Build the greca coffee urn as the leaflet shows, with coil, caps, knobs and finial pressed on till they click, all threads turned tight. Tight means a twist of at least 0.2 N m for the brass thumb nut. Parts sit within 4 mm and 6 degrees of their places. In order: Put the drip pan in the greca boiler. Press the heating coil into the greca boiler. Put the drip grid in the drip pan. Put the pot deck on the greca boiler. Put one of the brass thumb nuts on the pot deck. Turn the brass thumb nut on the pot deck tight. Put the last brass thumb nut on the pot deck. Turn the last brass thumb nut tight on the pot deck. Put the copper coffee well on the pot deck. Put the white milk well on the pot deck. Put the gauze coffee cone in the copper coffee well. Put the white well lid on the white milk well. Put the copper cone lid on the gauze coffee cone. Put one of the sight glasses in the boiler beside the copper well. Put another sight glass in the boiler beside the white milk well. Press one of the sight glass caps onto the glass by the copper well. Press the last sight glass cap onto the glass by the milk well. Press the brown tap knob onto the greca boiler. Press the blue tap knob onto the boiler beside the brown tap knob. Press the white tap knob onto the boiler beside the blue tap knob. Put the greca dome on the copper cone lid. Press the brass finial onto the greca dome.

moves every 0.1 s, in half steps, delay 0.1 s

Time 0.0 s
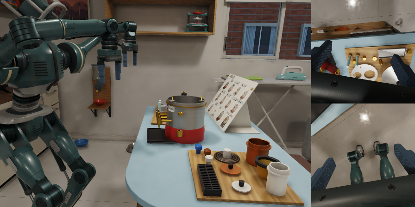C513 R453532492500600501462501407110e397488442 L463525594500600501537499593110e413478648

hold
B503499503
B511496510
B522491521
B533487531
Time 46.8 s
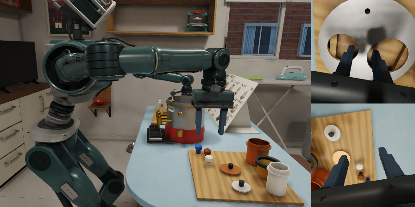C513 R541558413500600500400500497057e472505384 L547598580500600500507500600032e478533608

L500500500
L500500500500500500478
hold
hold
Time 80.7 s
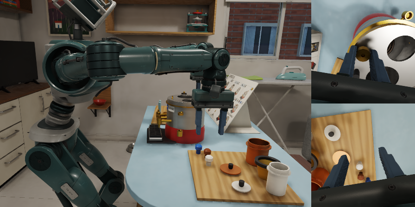C513 R541558413500600500400500497057e472505384 L554553513500600501400500494025e496508558

L500500500500610500494
L500500500500612500500e500498500
L500500500500612500500
L500500500500610500500
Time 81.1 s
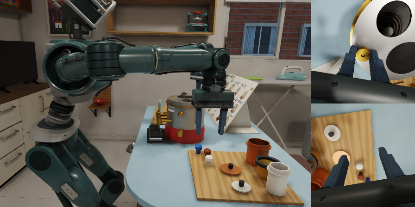C513 R541558413500600500400500497057e472505384 L554553513500600501428499569025e496509558

L500500500500610500500e496496503
L500500500500612500500
L500500500500610500500
L500500500498612499500
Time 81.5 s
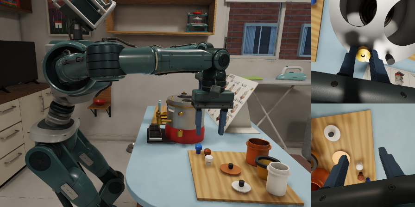C513 R541558413500600500400500497057e471506384 L554553513500600501502499600025e496508558

L501500498498612499500
L501500498500612500500e498492499
L501498498500612500500
L501498498500612500500
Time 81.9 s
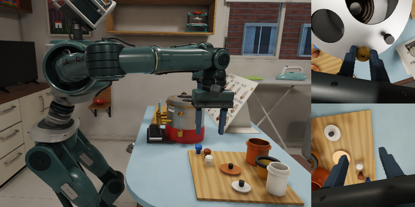C513 R541558413500600500400500497057e472505384 L554553513500600501576499565025e496508558

L501498498500612500500
L501498498500612500500
L501498498500612500500
L499498497500612500500e500498500
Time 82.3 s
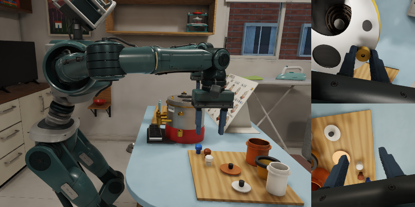C513 R541558413500600500400500497057e472505384 L554553513500600501599500488025e496509558

L499498497500610500500
L499498497500610500500
L498498499500614500500e499496502
L498498499500612500500
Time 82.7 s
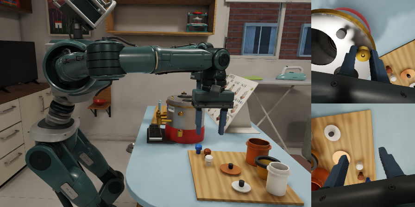C513 R541558413500600500400500497057e472505384 L554553513500600501558501419025e496509558

L498498499500612500500
L498498499500610500500
L498498499500598500500
L498498499500580500500e499494502
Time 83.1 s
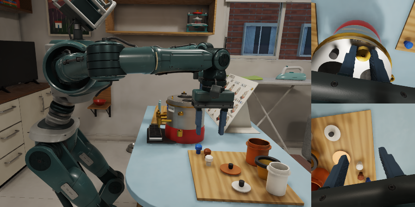C513 R541558413500600500400500497057e472505384 L554553513501600501480501402025e496509558

L498498499500546500500
L498498499500516500500
hold
hold
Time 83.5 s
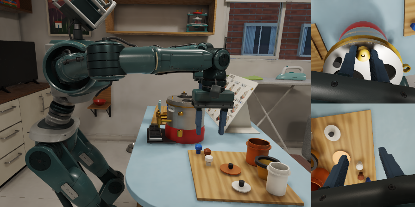C513 R541558413500600500400500497057e472505384 L554553513501600501453501412025e496508558

L498498499500468500510
L498498499499434502509
L500498500500412500500
L502500501500402500500
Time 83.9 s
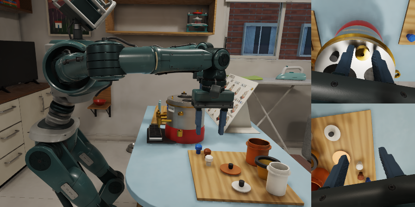C513 R541558413500600500400500497057e472505384 L554552512500600500483500401034e496508558

L500500500500400500500e499496502
L499500502500396500500
L499500502500398500500
L500502500500398500500
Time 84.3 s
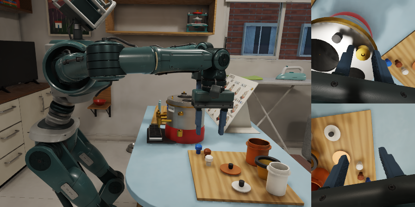C513 R541558413500600500400500497057e472505384 L554552513501600501556500417034e496508558

L500500500500398500500
L500500500499398502500e502494496
L500500500499398502500
L500500500500398500500
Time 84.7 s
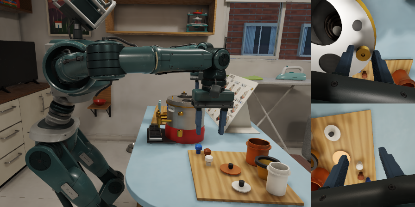C513 R541558413500600500400500497057e472505384 L554553513500600500598500479034e496508558

L500500500500398500500
L500500500500398500500
L500500500502398501500e497496496
L500500500500398500500
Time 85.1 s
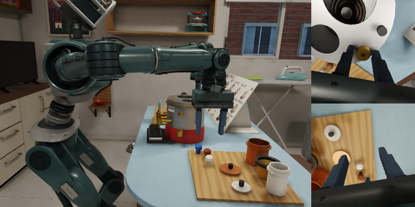C513 R541558413500600500400500497057e472505384 L554553513501600501585499553034e496509559

L500498500500398500500
L500500500499398502500
L500500500499398502500e497496501
L500500500500398500500
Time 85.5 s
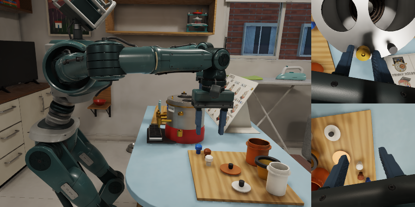C513 R541558413500600500400500497057e472505384 L554553513500600501524499597034e496509558

L500500500500398500500
L500502500500398500500
L500500500500398500500
L500500500500400500500e499496502
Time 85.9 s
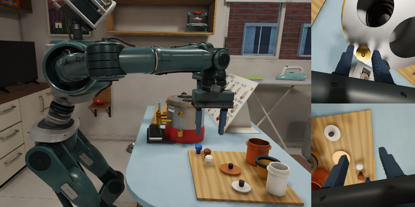C513 R541558413500600500400500497057e472505384 L554553513500600501450500587034e496509558

L500500500500408500500
L500498500500428500486
L500500500500486500500
L500500500500546500500
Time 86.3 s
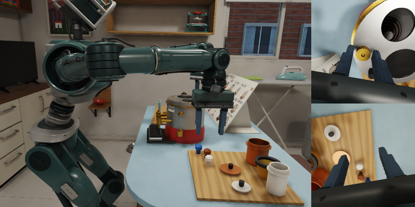C513 R541558413500600500400500497057e472505384 L554552513500600501411500545029e496508558

L500500500500584500500
L500500500500598500500
L500500500500602500494e500494500
L500500500500602500500
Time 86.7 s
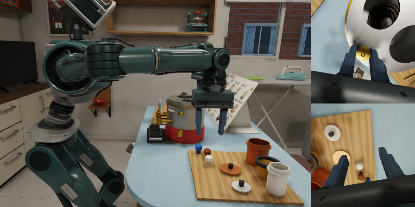C513 R541558413500600500400500497057e472505384 L554553513500600501454499589025e496509558

L500500500500602500500
L500500500500602500500
L500500500500602500500
L500500500500602500500e501496498
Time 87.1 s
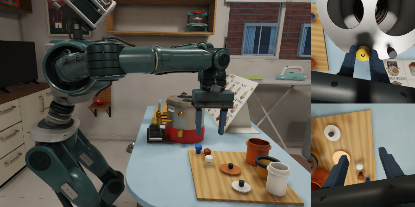C513 R541558413500600500400500497057e472505384 L554553513500600501529499596025e496509558

L500500500500602500500
L500500500500602500500
L500500500500602500500
L500500500500602500500
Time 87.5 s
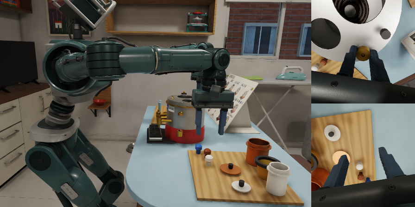C513 R541558413500600500400500497057e472505384 L554553513500600501582499557025e496509558

L500500500500602500500e500494500
L500500500500602500500
L500500500500604500500
L500500500500602500500
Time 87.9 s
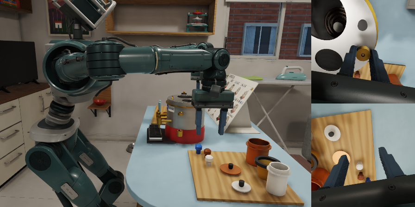C513 R541558413500600500400500497057e472505384 L554553513500600501597500475025e496508558

L500500500500592500500
L498500499500578500500
L498500499500546500500
L500500500
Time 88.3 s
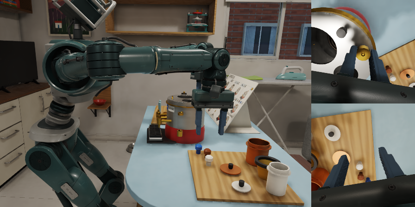C513 R541558413500600500400500497057e472505384 L554553513500600501564501423024e496509558

hold
L502500501500502500500
hold
hold
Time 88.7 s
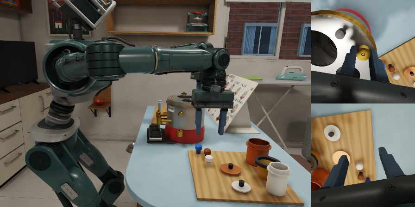C513 R541558413500600500400500497057e472505384 L554553513500600501562501421023e496509558

L502500501500508500500
L502500501500518500500e496492503
L500500500500522500500
L500500500500522500500
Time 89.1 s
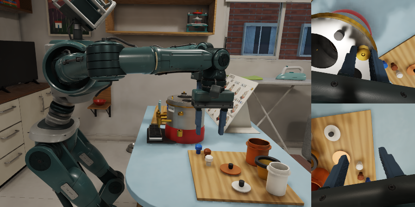C513 R541559413500600500400500497057e472505384 L554553513500600501556501417023e496508558

L500500500500522500500
L500500500500520500500
L500500500500514500500
hold
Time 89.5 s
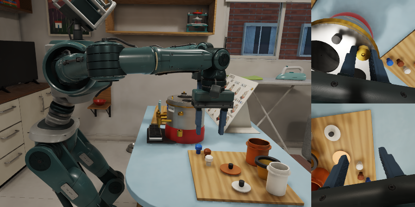C513 R541558413500600500400500497057e472506384 L554553513500600501544501410023e496508558

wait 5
L500502500
hold
hold
L500502500500508500500
L500502500500516500500
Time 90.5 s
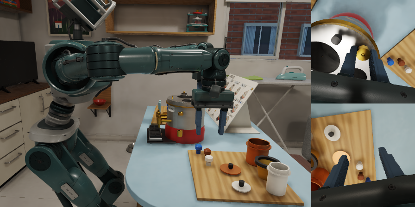C513 R541558413500600500400500497057e472506384 L554553513500600501543501409023e496508558

L500502500500518500500
L500502500500518500500
L500502500500518500500
L500502500500518500500
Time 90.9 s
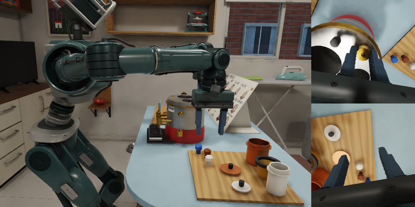C513 R541558413500600500400500497057e472506384 L554553513500600501534501406023e496508558

hold
L500502500500506500500
hold
hold
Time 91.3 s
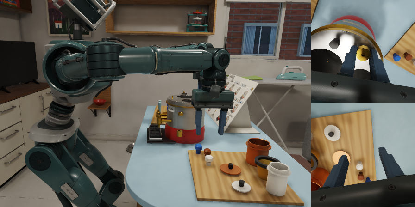C513 R541558413500600500400500497057e472506384 L554553513500600501527501404024e496508558

L500502500500502500510
hold
hold
hold
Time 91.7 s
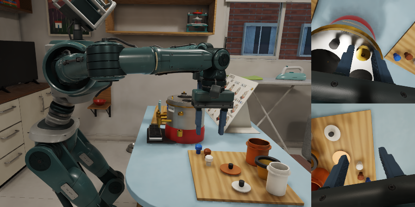C513 R541558413500600500400500497057e472506384 L554553513500600501526501403034e496509558

L499482502
L499456506
L488448532500492500500
L472466571500476500500
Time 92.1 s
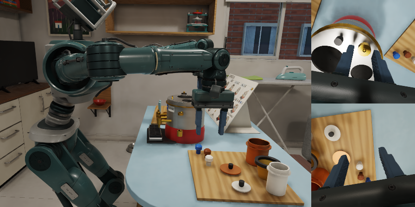C513 R541558413500600500400500497057e472506384 L554547514500600501526501404034e495506558

L460492603498462499500e489500631
L455514614497454501500e474508639
L451528616499452502500
L450532618501452503500
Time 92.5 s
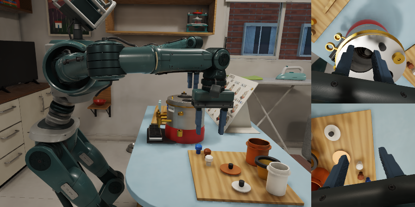C513 R541558413500600500400500497057e472505384 L546545533501600500549500413034e492506583

L453532617501452503500
L453532617499450502500
L451532616499450502500
L450532618501452503500e423516587
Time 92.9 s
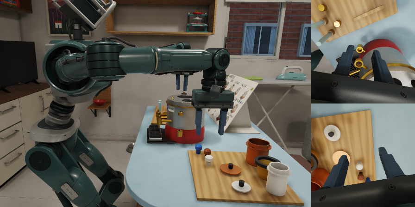C513 R541558413500600500400500497057e472505384 L534553561501600500580499440034e481511607

L453538617502452501500e419514578
L456546612502452501500e420516567
L457562604499456502500e424520554
L463578593500460500500
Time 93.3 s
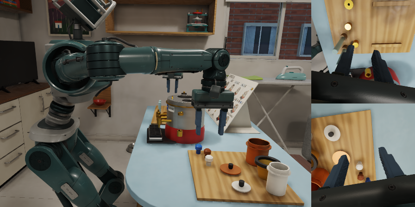C513 R541559413500600500400500497057e472505384 L524562586500600500596500472034e463515624

L470596574502464501500
L477610556502470501500
L486602538500480500500
L489580526500486500500
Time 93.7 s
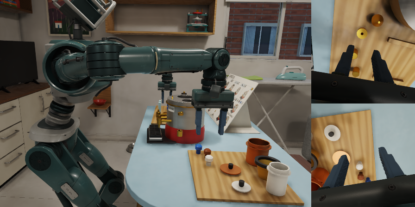C513 R541558413500600500400500497057e472505384 L518584600500600500600500496034e451521631

L495550515500492500500
hold
L500502500
hold
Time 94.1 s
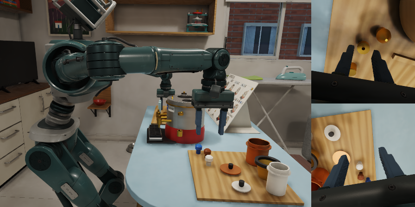C513 R541558413500600500400500497057e472505384 L517593603500600500600500501034e449525632

hold
L501516498
L501530498
L500536500
L502530501
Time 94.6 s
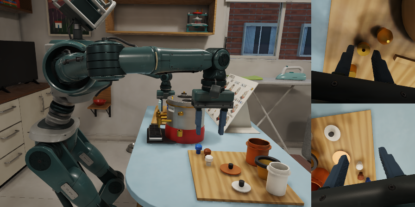C513 R541558413500600500400500497057e472505384 L517596603500600500600500501034e450526631

L500518500501500498500
hold
hold
hold
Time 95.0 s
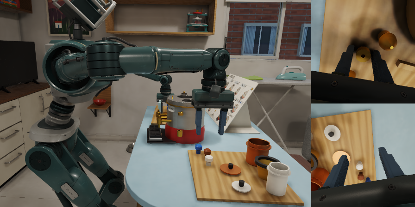C513 R541558413500600500400500497057e472505384 L517600603500600500600500501034e450527631

L500500500502500501485
hold
L500500500500500500500
hold
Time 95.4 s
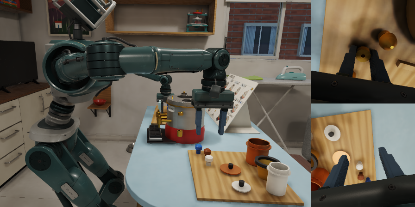C513 R541558413500600500400500497057e472505384 L517600603500600501600500501025e450527631

hold
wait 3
L501472494
L501442485e501478503
L504412470500498500500e509468500
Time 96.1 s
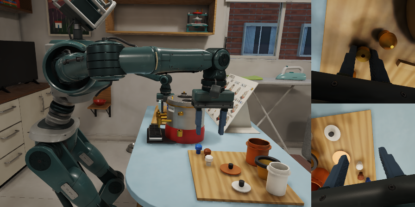C513 R541558413500600500400500497057e472505384 L517598602500600501600500501025e450527631

L503392459499494502500
L503390441499476502500
L502404425500452500500
L502422414500430500500
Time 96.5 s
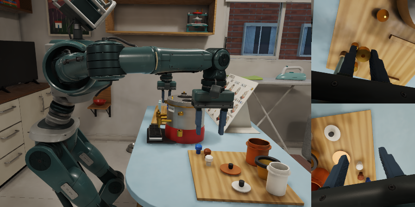C513 R541558413500600500400500497057e472505384 L517577593500600501600500510025e453520631

L502438410497416501500
L503454412497412501500e551480469
L504464415499410502500e552482463
L502468416499408502500e552486459
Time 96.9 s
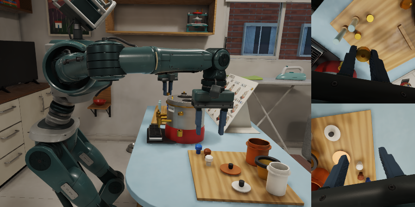C513 R541558413500600500400500497057e472505384 L518562575500600501578500563025e463516625

L502472416498406499500e547486459
L502472419498408499500e547484454
L502474419499410502500e547484450
L502472419499410502500e544478448
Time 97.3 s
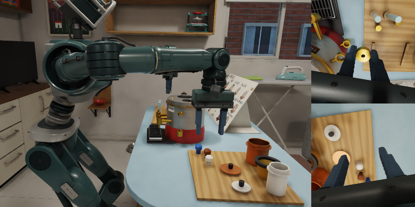C513 R541558413500600500400500497057e472505384 L519556557500600500520500598025e474513615

L502474416500408500500
L503472417500408500500
L502472419500408500500
L502472419500408500500
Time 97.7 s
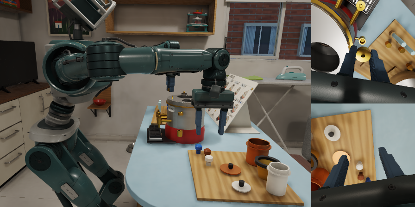C513 R541558413500600500400500497057e472505384 L519550539500600501455499589025e483508603

L501472418500408500500e528470434
L502472419500410500500e523470436
L502480423500416500500e520474434
L502502443500440500500
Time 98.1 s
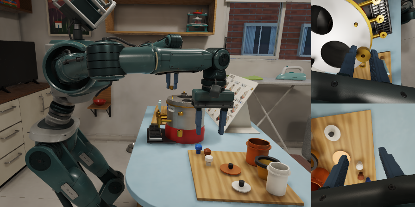C513 R541558413500600500400500497057e472505384 L520545523500600501412499548025e490502588

L500522464498468499500
L501520485
L500508496500496500500
hold
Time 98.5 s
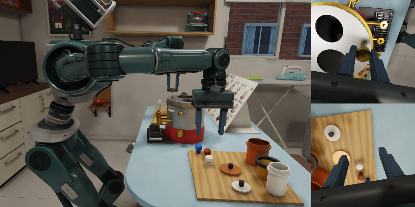C513 R541558413500600500400500497057e472505384 L520546512500600500401500512025e492502581

hold
L501512503500502500500
L502524501
L500524500
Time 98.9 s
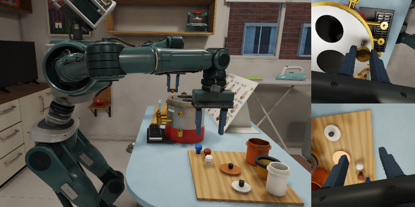C513 R541558413500600500400500497057e472505384 L520547512500600501401500512025e492503581

L500518500
L500516500
L500516500
L500510500
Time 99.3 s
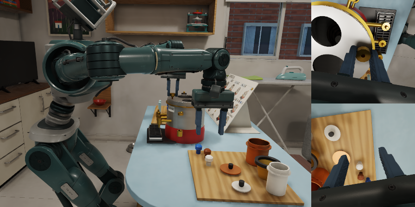C513 R541558413500600500400500497057e472505384 L520552512500600501401500512025e493505581

hold
hold
hold
L500502500500506500500
L500502500500532500500
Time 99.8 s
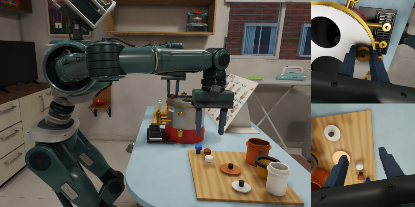C513 R541558413500600500400500497057e472505384 L520553512500600501401500512025e493506581

L500502500500562500500
L500502500500586500500
L500502500500598500500e500500500
L500502500500602500500
